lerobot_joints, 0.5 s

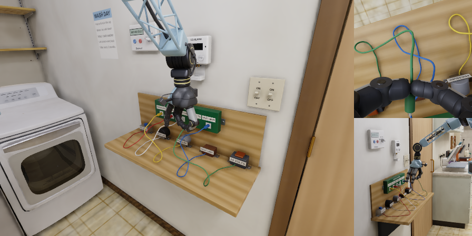R joints 10 63 51 90 -58 53 -54, 758 282 188, 4 3 -100, -41 91 1, 0, tips 0 -15 158, 30 95 176, 0 6 161, -30 95 176. Torso joints 746. Camera 642 -365 504, 12 92 -38, 99 -15 -4
{"j1.pos": 10.2, "j2.pos": 63.4, "j3.pos": 50.8, "j4.pos": 89.9, "j5.pos": -58.2, "j6.pos": 53.1, "j7.pos": -54.1, "grip.pos": 0, "thumb_x.pos": 0.0, "thumb_y.pos": -14.9, "thumb_z.pos": 157.9, "index_x.pos": 30.3, "index_y.pos": 94.8, "index_z.pos": 175.9, "middle_x.pos": 0.0, "middle_y.pos": 6.5, "middle_z.pos": 160.5, "ring_x.pos": -30.3, "ring_y.pos": 95.0, "ring_z.pos": 176.4, "t1.pos": 746.4}

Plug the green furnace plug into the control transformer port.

{"j1.pos": 5.5, "j2.pos": 69.8, "j3.pos": 52.9, "j4.pos": 83.9, "j5.pos": -63.1, "j6.pos": 54.4, "j7.pos": -69.6, "grip.pos": 0, "thumb_x.pos": 0.0, "thumb_y.pos": -7.5, "thumb_z.pos": 153.5, "index_x.pos": 30.3, "index_y.pos": 95.4, "index_z.pos": 175.4, "middle_x.pos": 0.0, "middle_y.pos": -6.0, "middle_z.pos": 153.0, "ring_x.pos": -30.3, "ring_y.pos": 94.6, "ring_z.pos": 176.6, "t1.pos": 746.9}
